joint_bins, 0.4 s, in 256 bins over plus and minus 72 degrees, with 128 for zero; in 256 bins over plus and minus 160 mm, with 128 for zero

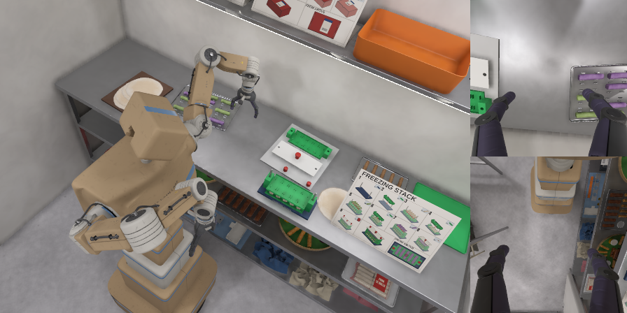R joints 136 -2 -103 107 -61 39 113, 283 -32 242, 0 0 -100, 0 100 0, 126, tips 0 -74 146, 0 74 147. L joints 42 134 -69 98 -67 28 75, 39 671 176, -1 0 -100, -99 -16 1, 112, tips 0 64 146, 0 -64 147. Torso joints 533. Base. Camera 582 -504 1414, -27 57 -78, 85 52 9

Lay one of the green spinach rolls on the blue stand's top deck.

128 128 127 128 128 128 127 255 128 128 128 128 128 128 128 128 129 129 128 128 129 226 128 128 128 128 128 128 128 56 162 128
